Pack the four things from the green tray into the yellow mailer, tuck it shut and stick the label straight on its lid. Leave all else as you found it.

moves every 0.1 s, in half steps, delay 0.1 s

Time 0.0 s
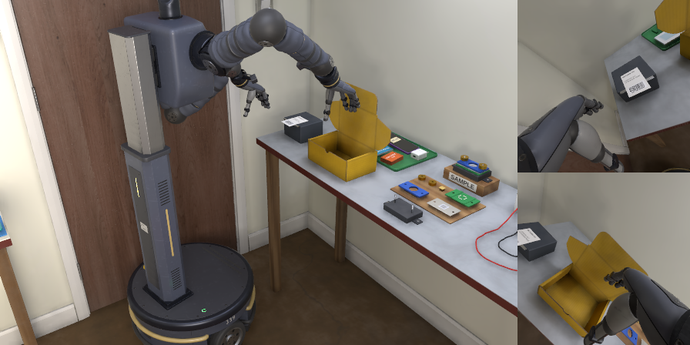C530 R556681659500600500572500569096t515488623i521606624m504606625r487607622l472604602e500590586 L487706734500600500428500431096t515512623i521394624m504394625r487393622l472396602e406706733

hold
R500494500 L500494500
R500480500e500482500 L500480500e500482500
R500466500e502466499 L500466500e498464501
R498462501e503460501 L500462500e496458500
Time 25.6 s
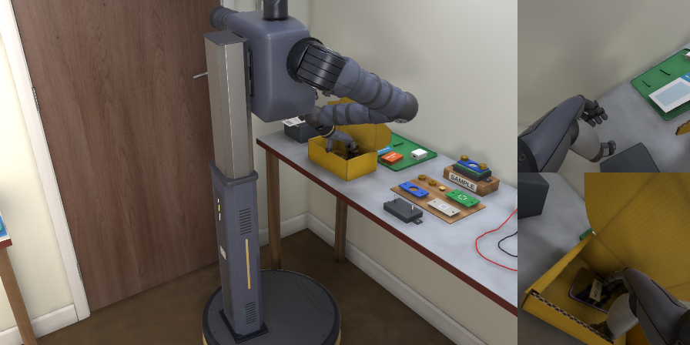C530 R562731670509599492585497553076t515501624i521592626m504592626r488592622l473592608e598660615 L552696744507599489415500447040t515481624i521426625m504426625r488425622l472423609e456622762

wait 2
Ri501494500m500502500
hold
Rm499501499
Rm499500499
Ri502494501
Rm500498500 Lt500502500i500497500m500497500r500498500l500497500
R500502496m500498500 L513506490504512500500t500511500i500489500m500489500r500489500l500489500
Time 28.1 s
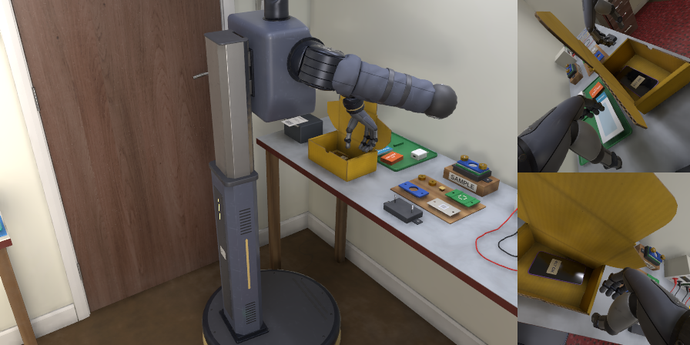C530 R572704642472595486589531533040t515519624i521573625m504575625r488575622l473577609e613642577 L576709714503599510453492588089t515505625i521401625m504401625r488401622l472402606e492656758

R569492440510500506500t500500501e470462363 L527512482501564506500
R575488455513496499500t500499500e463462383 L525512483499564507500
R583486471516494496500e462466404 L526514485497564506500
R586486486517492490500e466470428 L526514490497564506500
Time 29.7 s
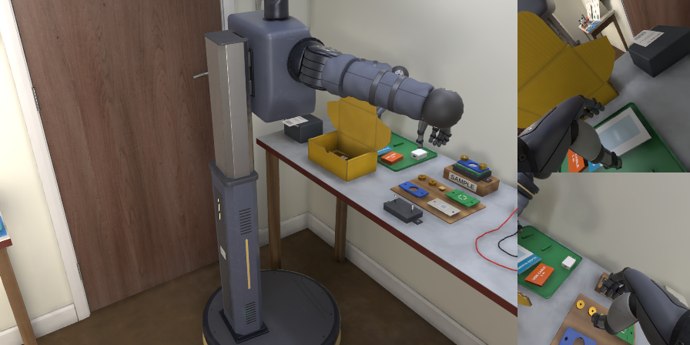C530 R625696630492599512584500554040t515519624i521574625m504574625r488575622l473577609e599628532 L593718705498600503585500552089t515505625i521401625m504401625r488401622l472402606e544655731

hold
L500514500
R500500500 L498530501
L497538502
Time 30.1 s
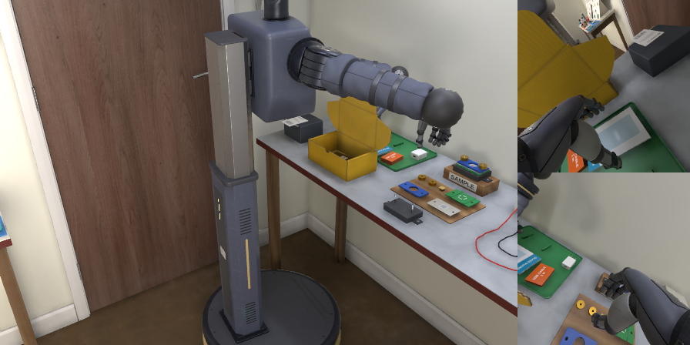C530 R624697630492599512584500554040t515519624i521574625m504574625r488575622l473577609e599628532 L593719705498600503585500552089t515505625i521401625m504401625r488401622l472402606e544656731

L497538502
L497534499
L499526498
L500520500
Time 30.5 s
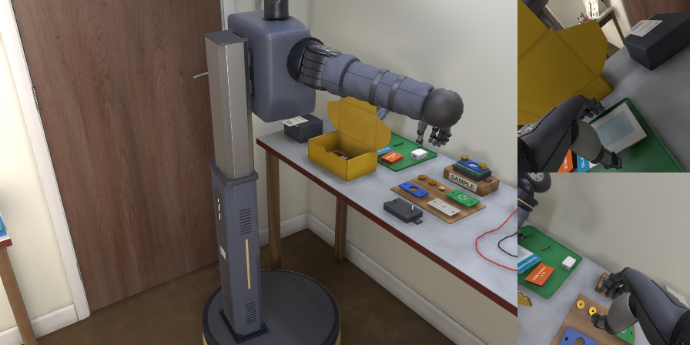C530 R624697630492599512584500554040t515519624i521574625m504574625r488575622l473577609e599628532 L593727706498600503585500552089t515505625i521401625m504401625r488401622l472402606e544659728

L500516500
L503510501
L505506504
L505504504
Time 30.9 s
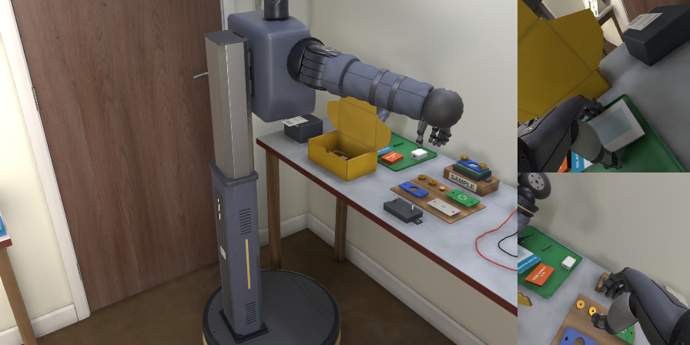C530 R624697630492599512584500554040t515519624i521574625m504574625r488575622l473577609e599628532 L593730706498600503585500552089t515505625i521401625m504401625r488401622l472402606e545660726

L504504502
L501504502
hold
hold
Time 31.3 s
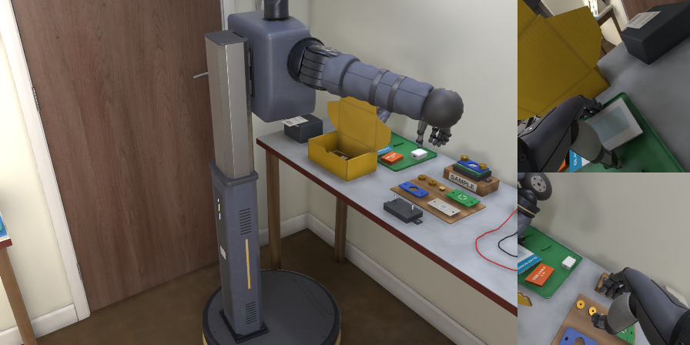C530 R624697630492599512584500554040t515519624i521574625m504574625r488575622l473577609e599628532 L594731706498600503585500552089t515505625i521401625m504401625r488401622l472402606e546660725

Lt500497500i500505500m500504500r500503500l500504502
Lt500496500m500505500
Li500505500m500505500r500504500l500504502
Lt500497500i500505500m500505500r500504500l500504502
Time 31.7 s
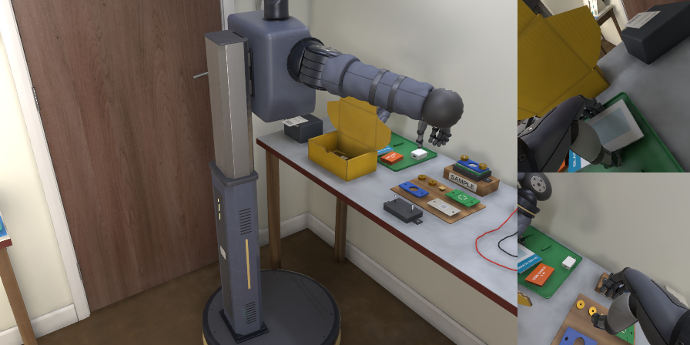C530 R624697630492599512584500554040t515519624i521574625m504574625r488575622l473577609e599628532 L594732706498600503585500552081t515502625i521406625m504405625r488403622l472405607e546660725

Lt500497500i500505500m500505500l500504502
Lt500501500i500505500m500505500r500504500l500504501
Lt500498500i500501500m500500501r500507500
Lt500492501i500502501m500499500
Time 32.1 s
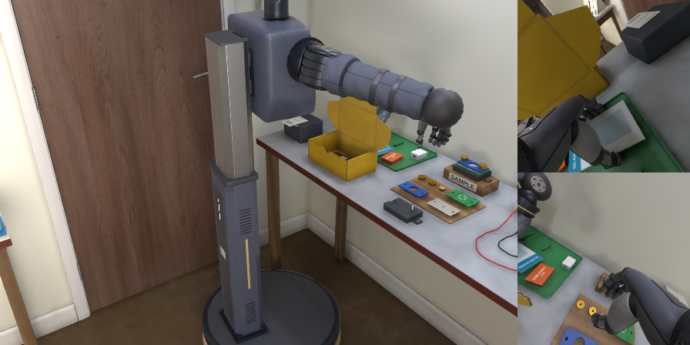C530 R624697630492599512584500554040t515519624i521574625m504574625r488575622l473577609e599628532 L594732706498600503585500552078t515503624i521410625m504409625r488408622l473412610e545660725

Lt501486501i500503501m500500499r500500499
Li500505500m500502499
Lt499488501m500503500r500501500l499497499
Li500507500m500504500r500503501
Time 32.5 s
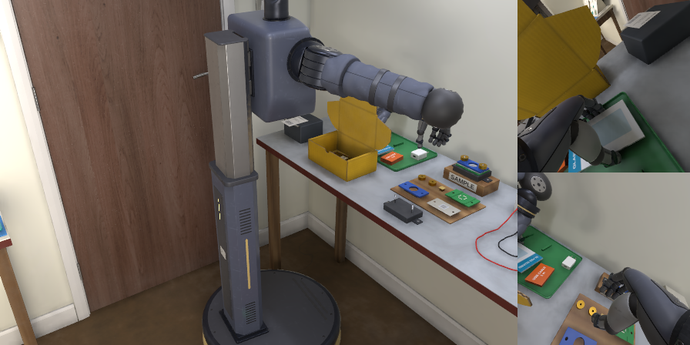C530 R624697630492599512584500554040t515519624i521574625m504574625r488575622l473577609e599628532 L594732706498600503585500552076t516499625i521409625m504408625r487408621l473414610e545660725

Lr500504501
Lr501503500l499497499
Lr501502500
L500496500
L499478503
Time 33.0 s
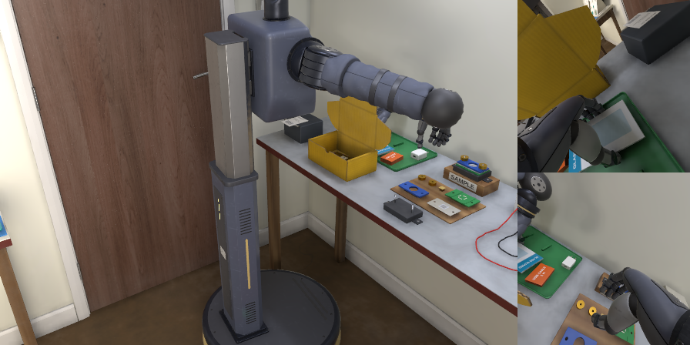C530 R624697630492599512584500554040t515519624i521574625m504574625r488575622l473577609e599628532 L594732706498600503585500552075t515500625i521410625m504409625r488408622l473415610e545660725

L499454505499500498500
L493424520498498492500e474472559
L487402533498494485500e457460582
L472392539500490484500e444448592
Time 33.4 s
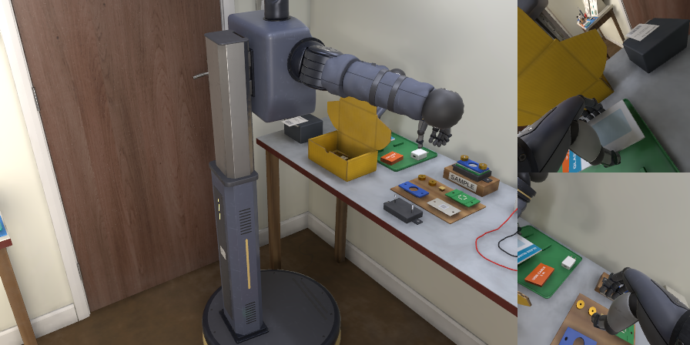C530 R625697629492599512584500554040t515519624i521574625m504574625r488575622l473577609e599628532 L593719709502600502585497553075t515500625i521410625m504409625r488408622l473415610e543657732

L460390539501486486500e434450586
L447394537501480486500e424456578
L439398535502474487500e415462569
L431402532503470489500e410462560
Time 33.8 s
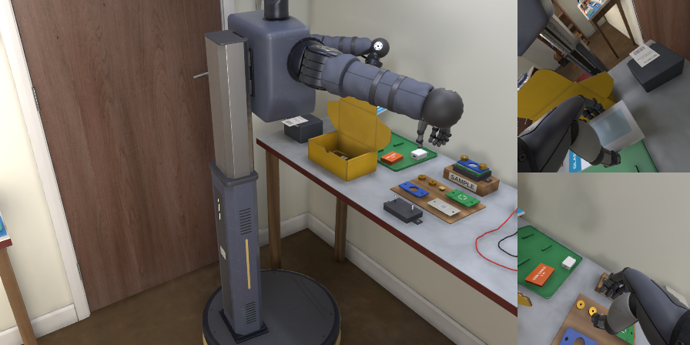C530 R625697630492599512584500554040t515519624i521574625m504574625r488575622l473577609e599628532 L584695717514599505576486563075t515500625i521410625m504409625r488408622l473415610e528646751

L423408530504466491500e406460553
L419412528505458493500e398458547
L415414525506452494500e396458536
L415418521507448496500e394452528
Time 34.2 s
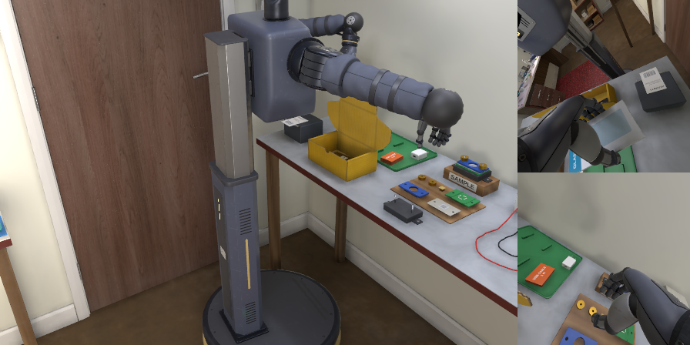C530 R624697630492599512584500554040t515519624i521574625m504574625r488575622l473577609e599628532 L567675724519597514554478581075t515500625i521410625m504409625r488408622l473415610e507637763

L418422514508442498500
L430428506508438502500
L440438495509438504500
L453448483509438508500
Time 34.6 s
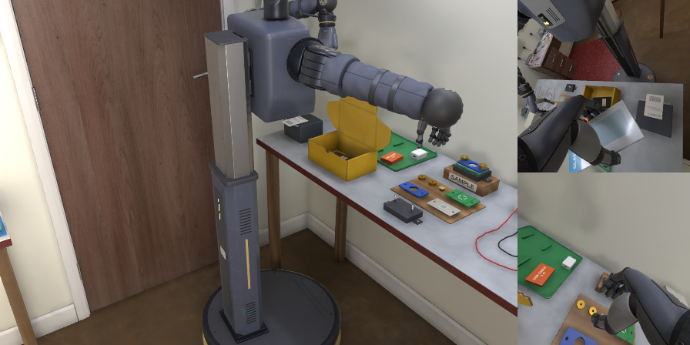C530 R624696630492599512584500554040t515519624i521574625m504574625r488575622l473577609e599628532 L550659727511596527514472595075t515500625i521410625m504409625r488408622l473415610e485627767

L464458472511438512500
L475468464512440514500
L484476456512444514500
L491486448512446514500
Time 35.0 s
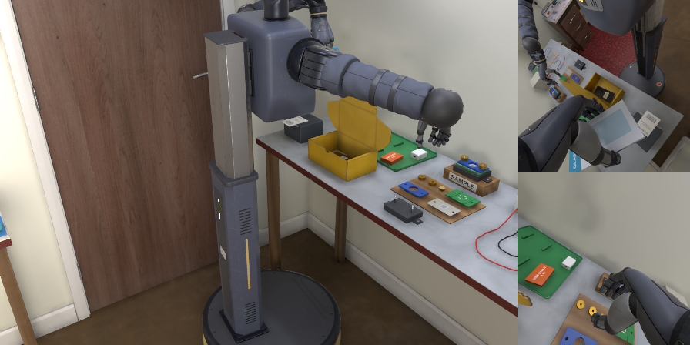C530 R624697630492599512584500554040t515519624i521574625m504574625r488575622l473577609e599628532 L542650721489593536474463589075t515500625i521410625m504409625r488408622l473415610e482622767

L494494441513448515500
L500502436513452515500e584484494
L504508431513452515500e595484485
L506516425515452514500e604488477
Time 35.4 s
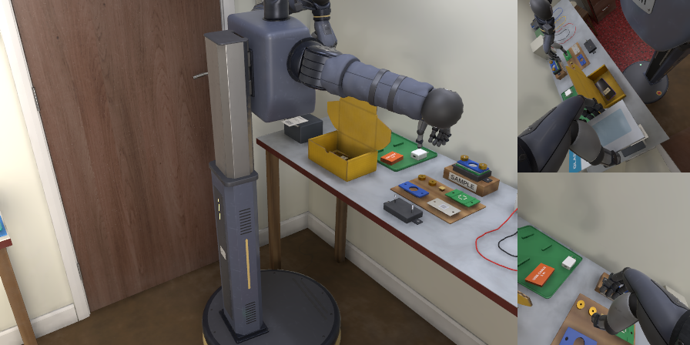C530 R624697630492599512584500554040t515519624i521574625m504574625r488575622l473577609e599628532 L540649708465586537449450569075t515500625i521410625m504409625r488408622l473415610e497620767

L508524422516452512500e604482473
L511534418516452507500e602472460
L513544414516450504500e604480452
L517558412516448500500
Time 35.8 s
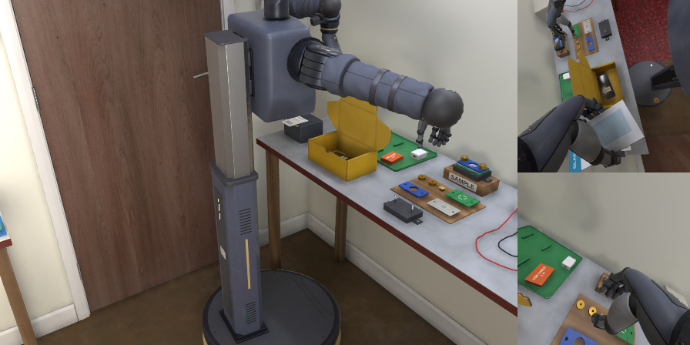C530 R624697630492599512584500554040t515519624i521574625m504574625r488575622l473577609e599628532 L542655690446578531433438541075t515500625i521410625m504409625r488408622l473415610e520616761

L522570414516446491500
L525582423514444480500
L528590436512444472500
L530592451508448466500
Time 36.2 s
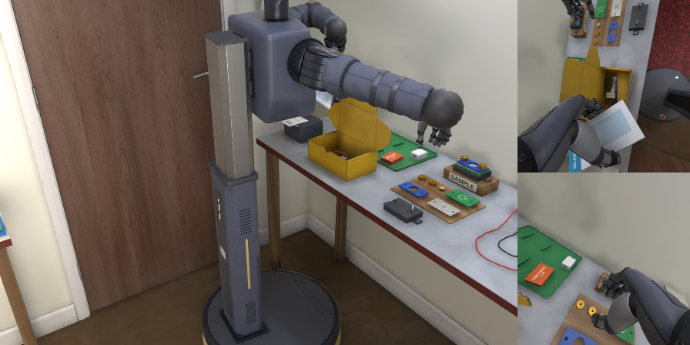C530 R625697629492599512584500554040t515519624i521574625m504574625r488575622l473577609e599628532 L547672672443580517419442503075t515500625i521410625m504409625r488408622l473414610e542618747

L530592464504450459500
L532590479501454453500
L533588488500456452500
L531580498499460454500
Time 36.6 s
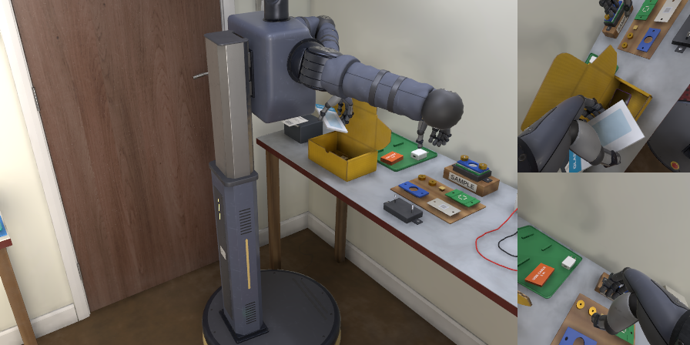C530 R624697630492599512584500554040t515519624i521574625m504574625r488575622l473577609e599628532 L555692664467594503410469470075t515500625i521410625m504409625r488408622l473414610e550629736

L528570505499466457500
L523560508498472460500
L518548508497478467500
L510528506498486480500e497520490
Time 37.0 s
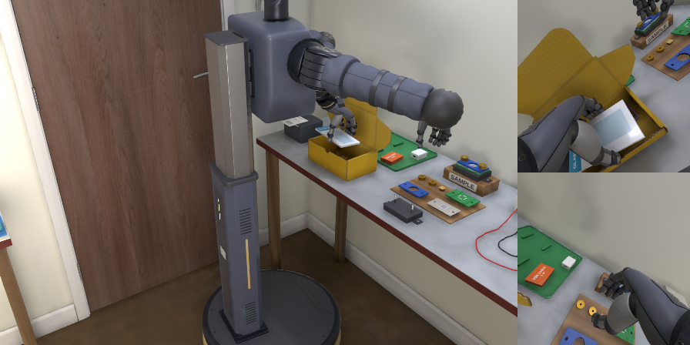C530 R624697630492599512584500554040t515519624i521574625m504574625r488575622l473577609e599628532 L561707664497600497414496449075t515500625i521410625m504409625r488408622l473414610e550643732

Le500504496
L501500502
hold
hold
hold
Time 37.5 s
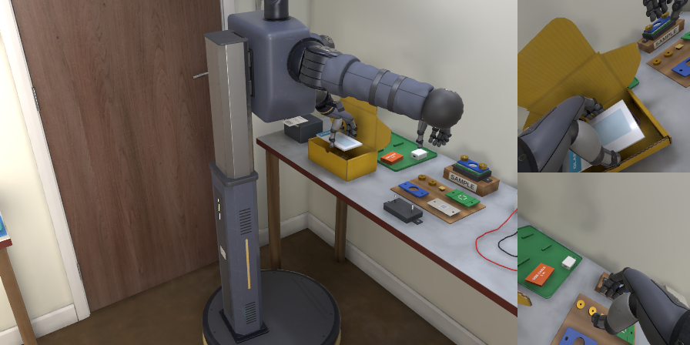C530 R624697630492599512584500554040t515519624i521574625m504574625r488575622l473577609e599628532 L563709665502600497416500446075t515500625i521410625m504409625r488408622l473414610e550646731

L506514503
L510532506
L508546507
L505554504e494520494
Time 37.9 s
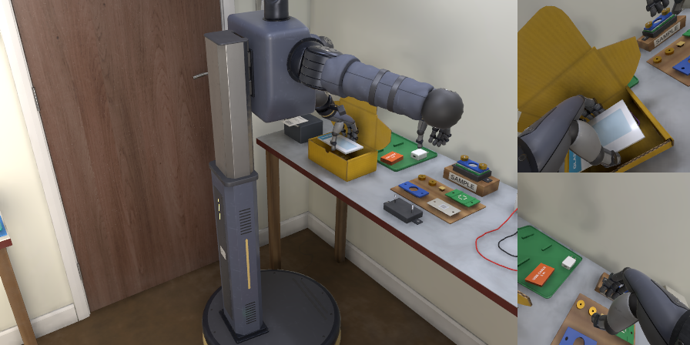C530 R624697630492599512584500554040t515519624i521574625m504574625r488575622l473577609e599628532 L564714666502600497416500446075t515500625i521410625m504409625r488408622l473413610e549647731

L501560502e496522489
L500560500
L500548500
L498534501
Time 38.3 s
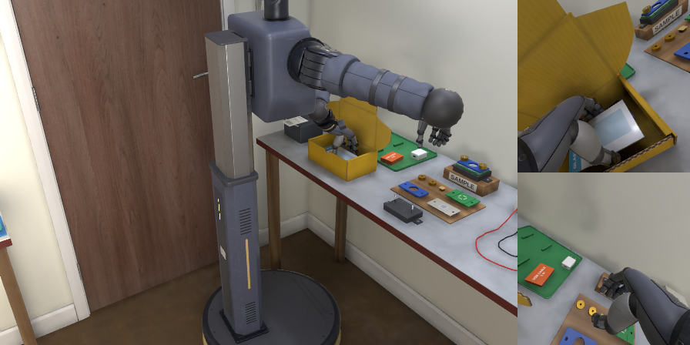C530 R625697630492599512584500554040t515519624i521574625m504574625r488575622l473577609e599628532 L565727666502600497416500446075t515500625i521410625m504409625r488408622l473413610e547652730

L498522501
L500514500502500499500t500492500i500504500m500502500r500502500l500498499
Lt500497500i500501500m500500501r500501500l500499500
Lt500501500i500499500m500499501r500499500
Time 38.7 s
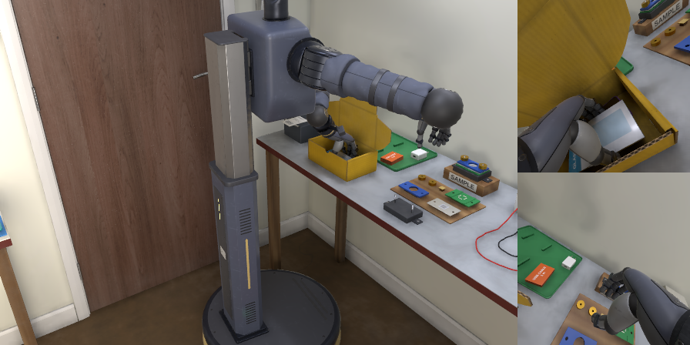C530 R624696630492599512584500554040t515519624i521574625m504574625r488575622l473577609e599628532 L565731666503600498416502446076t515500625i521410625m504409624r488408622l473414610e546655729

Lt500502500i500498500m500497500r500497500l500497499
L498506501t500502500i500497500m500496500r500496500l500497499
Lr500497500
Lm500497501
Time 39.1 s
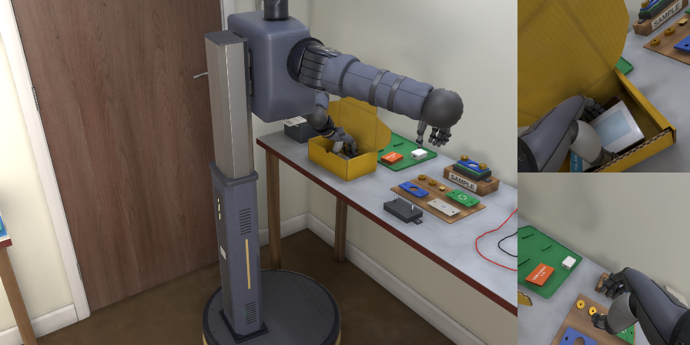C530 R624697630492599512584500554040t515519624i521574625m504574625r488575622l473577609e599628532 L565731666504600498416502446080t515503624i521407625m504408624r488405622l473411609e546655728

Lm500496501
Lt500501501m500496502
hold
Lm501495502
Lt500498500
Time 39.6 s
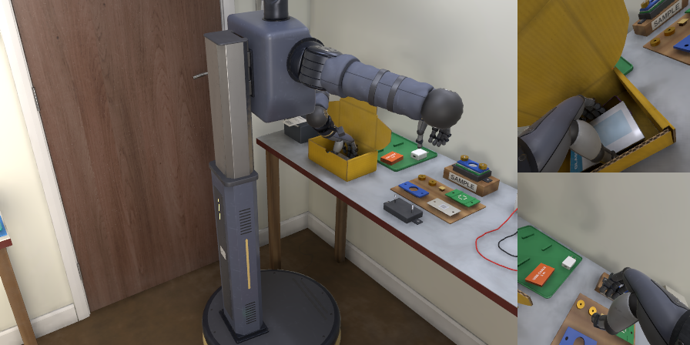C530 R624696629492599512584500554040t515519624i521574625m504574625r488575622l473577609e599628532 L564731666504600499416502446082t515504625i521406625m504407625r488404622l473410609e546655728

Lt500497499
Lm500495501
hold
hold
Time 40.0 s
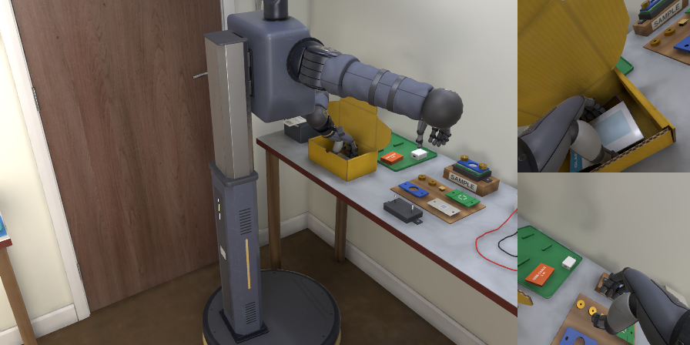C530 R624696629492599512584500554040t515519624i521574625m504574625r488575622l473577609e599628532 L564731666504600499416502446080t515501625i521406625m504406625r488404622l473410609e546655728

hold
Lt500501500
R501500502500498500500t500496500i500504500m500504500r500504500l500504500 L501504502
R499502510499490503500t500488500i500513500m500513500r500513500l500512500 L501486502
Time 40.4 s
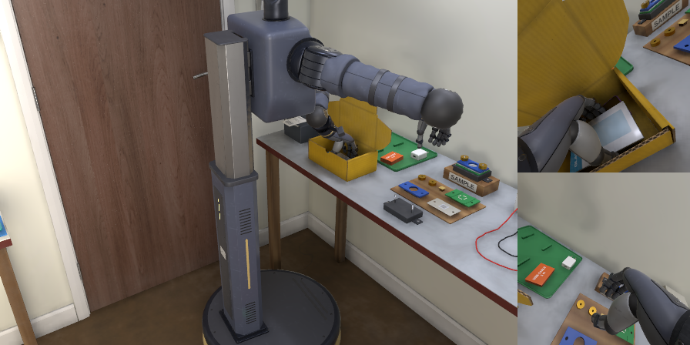C530 R624696629492599512584500554040t515519624i521574625m504574625r488575622l473577609e599628532 L564731666504600499416503446080t515500625i521406625m504405625r488404622l473410609e546655728

R497504520499480503500t500487500i500513500m500514500r500514500l500513499 L501466502498500504500m501496500e508476509
R495506528498470504500 L501444502i500498500m500499499r500499500l500498499e511466512
R492508534498464504500 L497430499498498504500t500497500i500505500m500503500r500504500l500504500e510464513
R489508541498460504500 L486418496494490513500t500489500i500513500m500511500r500511500l500513500e504468516
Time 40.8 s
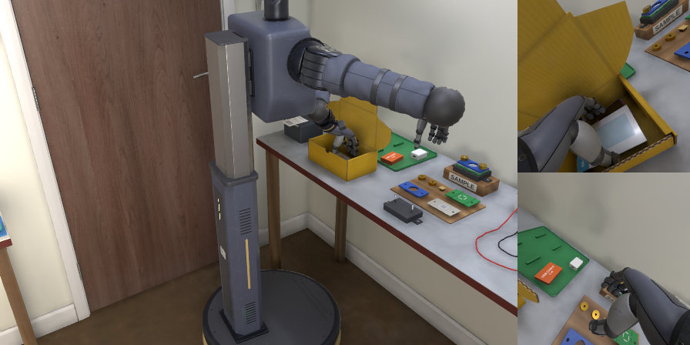C530 R624698633489599509576503565065t515507625i521587625m504587625r488588622l473589609e601627535 L565724666502600498416501446082t515501625i521406625m504402625r488404622l473410609e548651730

R487510542498458504500 L473414497489480525500t500489500m500512500r500511500e501468518
R485512543499456503500 L457426509485472538500t500490500i500512500m500511500r500511500l500505500e500452525
R484514544500456500500 L445440524484466548500t500490500i500505500m500512500r500512500l500502500e493434541
R482514545499458498500 L439446551484462548500t500491500i500505500m500512500r500505500e461438566
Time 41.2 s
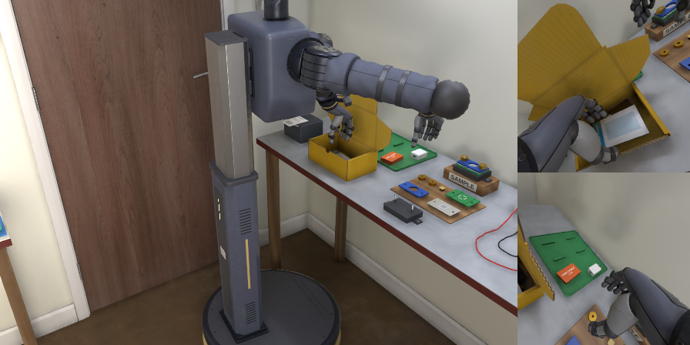C530 R621700642484599503552505585067t515506624i521588625m504588625r488589622l473589609e606626543 L558706666486598489426482435059t515490625i521419625m504413625r488416622l473422609e548643734

R481514543499458498500 L441448575486458545500t500501500i500501500m500500499r500505500l500501500
R481514543499458498500 L449448596489460536500t500496499i500506499m500500499l500501500
R480516541499458498500 L461448610492464526500t500501500i500501500m500501500
R480518541502460499500 L476450615496470514500t500495499i500502500m500505500
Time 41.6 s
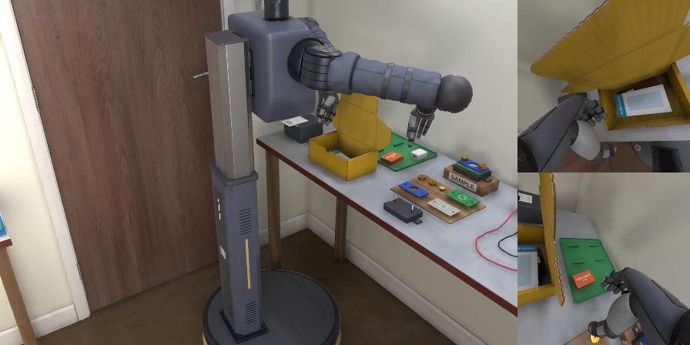C530 R617703651484599498522506597067t515506624i521588625m504588625r488589622l473589609e611627554 L545694680462588471457456421048t515485625i521424625m504420625r488424622l473423609e534632751

R482520540502460499500e513518550 L488456617500476504500t500498500m500502500
R482522538501458497500e511520556 L502466616502490492500t500497500
R485524538502458496500e506528552 L512478618504504479500t501494500i500503500m500501500
R488526539503456498500e503534554 L522500607505524468500t500499500i500501500m499500500
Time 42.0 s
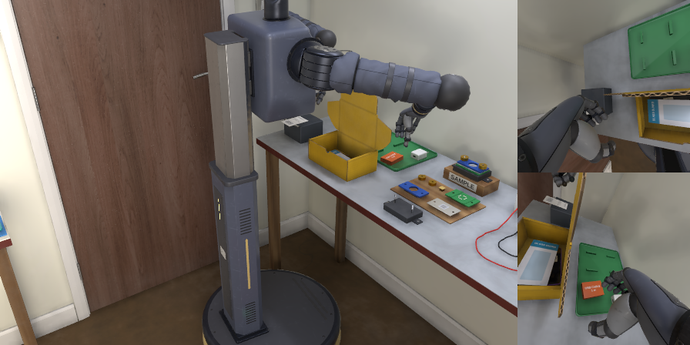C530 R613707660487599493491505599067t515506624i521588625m504588625r488589622l473589609e614631566 L543685705465586463473453416042t515481624i521426625m504423625r488425622l473423609e504622766

R490528538503456498500 L527522593508540461500t500495499i500503500m500502500
R491528537504458500500 L527538576511548459500t500503500i500498500
R494528533504460500500 L524546562511548459500
R498526529504464500500 L517544555512544461500
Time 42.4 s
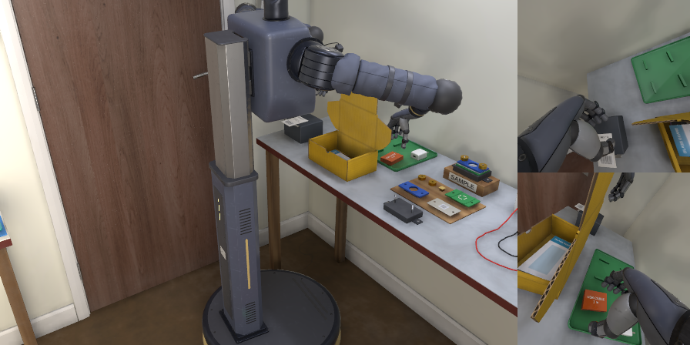C530 R610713669490599492460503591068t515506624i521588625m504588625r488589622l473589609e614639578 L548688727481595474441468425036t515477624i521428625m504425625r488425622l473423609e477622767

R499522523504468500500 L507536553514538464500
R497518520504474500500 L499524551513526470500
R498514517503480501500 L496512546510514473500
R500508509502488499500 L497504527
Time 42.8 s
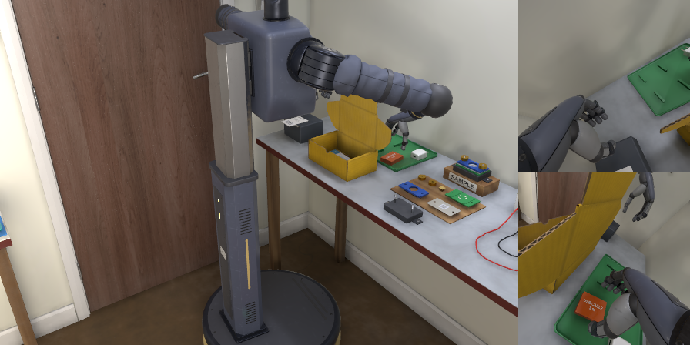C530 R610718674491599493439500579068t515506624i521588625m504588625r488589622l473589609e612645589 L551696740501599486418493443040t515481624i521425625m504425625r488425622l473423609e460621763

L499502507501502495500
R502502499500500500500
L501500497
hold
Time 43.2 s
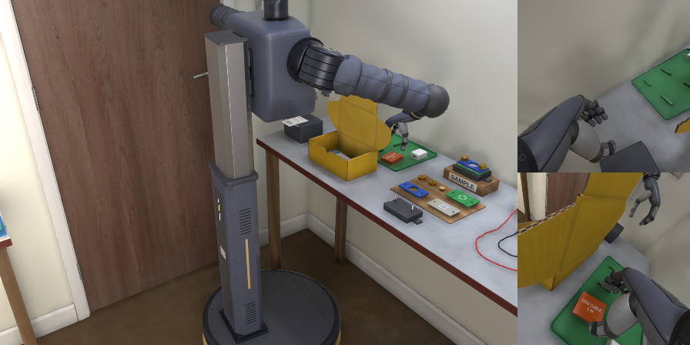C530 R610719675492599493434500575068t515506624i521588625m504588625r488589622l473589609e612646591 L551696743508599489416500445040t515481624i521425625m504425625r488425622l473423609e455620761

R499502498
R499512498
R499526498e496508505
R498536497e495512507
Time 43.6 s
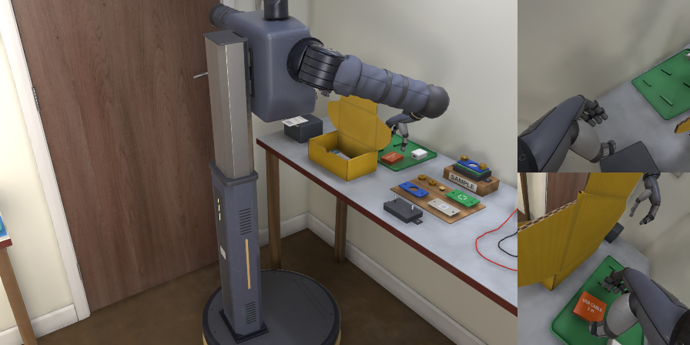C530 R610721675492599493435500576068t515506624i521588625m504588625r488589622l473589609e611647591 L551696743508599488416500445040t515481624i521425625m504425625r488425622l473423609e455620761

R498536497499502498500
R499532498
R500526500
R500520500
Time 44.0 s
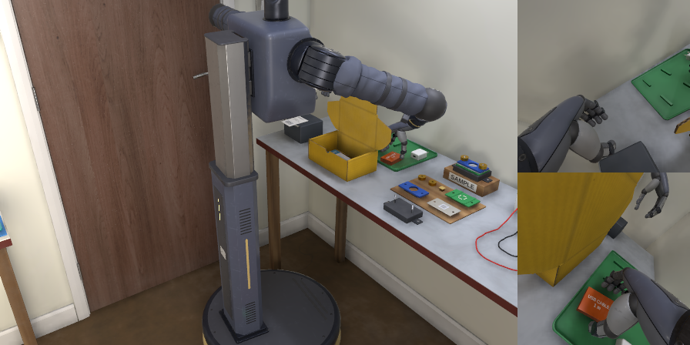C530 R609728675492599493435500576068t515506624i521588625m504588625r488589622l473589609e610650593 L551696743508599488416500445040t515481624i521425625m504425625r488425622l473423609e455620761

R500514500
R500508500
hold
hold
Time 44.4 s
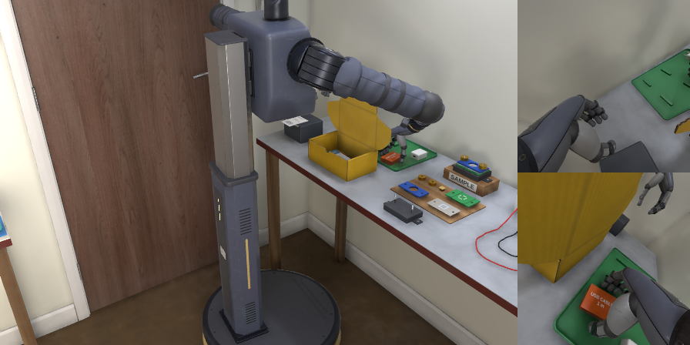C530 R610732675492599493435500576068t515506624i521588625m504588625r488589622l473589609e609652594 L551696743508599488416500445040t515481624i521425625m504425625r488425622l473423609e455620761

Rt500505500i500495500m500495500r500496500l500497500
Rl500497500
Rt500505500i500495500m500495500r500496500l499498500 L500500500
Rt500504500i500495500m500495500r500495500l499502499
Rt500504500i500495500m500495500l499503498
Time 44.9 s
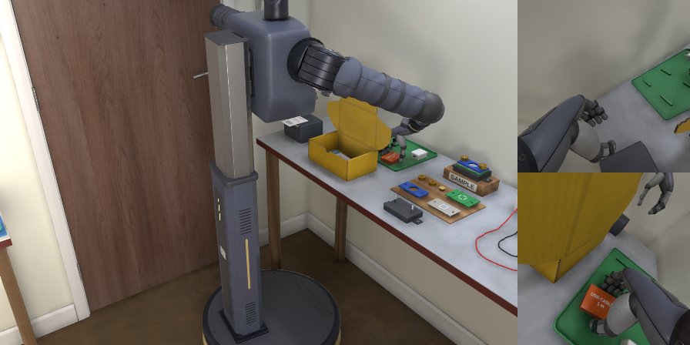C530 R609732675492599493435500576058t515510624i521583625m504584625r488585622l474583611e609652594 L551696743508599488416500445040t515481624i521425625m504425625r488425622l473423609e455620761

Rt500504500i500495500m500495500r500495500l499506498
Rt500504500i500495500m500495500r500495500l499508498
Rt500504500i500495500m500495500r500495500
Rt500499500i499500500m500495500r500495500
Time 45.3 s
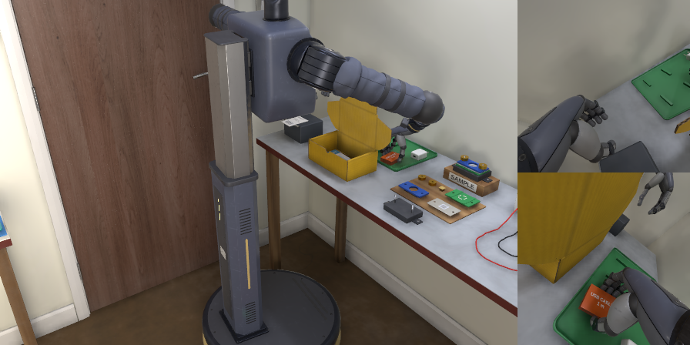C530 R609732675492599493435500576049t515514625i521577625m504578625r488580622l473585610e609652594 L551696743508599488416500445040t515481624i521425625m504425625r488425622l473423609e455620761

Rt500503500i500499500m500500499r500494500
Rt500508499i500497499
Rt501514498i500494499m500500499r500498499
Rt500513498m500498500r500498499
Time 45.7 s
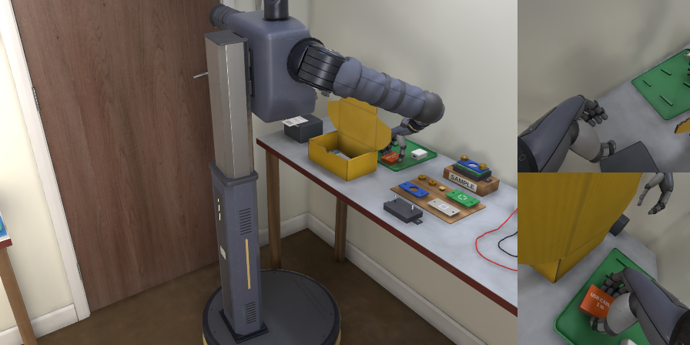C530 R610731675492599493435500576047t515514625i521576625m504576625r487575622l472590609e609652594 L551696743508599488416500445040t515481624i521425625m504425625r488425622l473423609e455620761

Rm500497500
Ri500493499
hold
hold
R500484500
